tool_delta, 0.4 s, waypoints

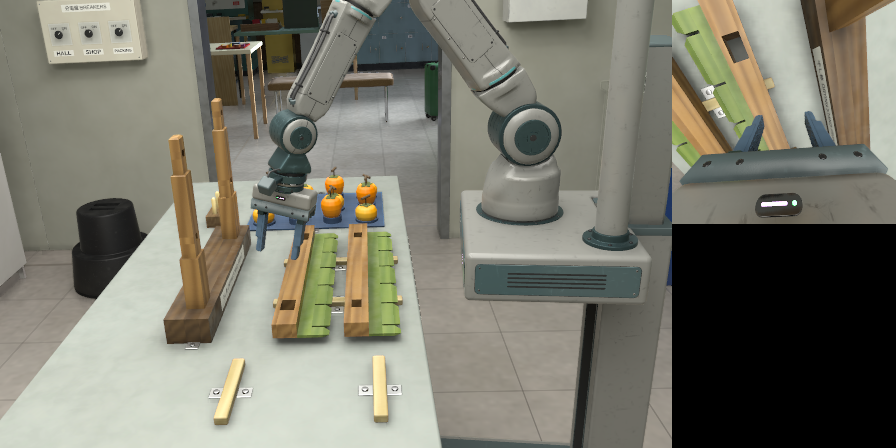R -133 488 1147, -20 98 -2, -95 -19 26, 59. Base. Camera 581, -2 36 93, 100 5 0

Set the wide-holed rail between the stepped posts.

R451484499522494474500
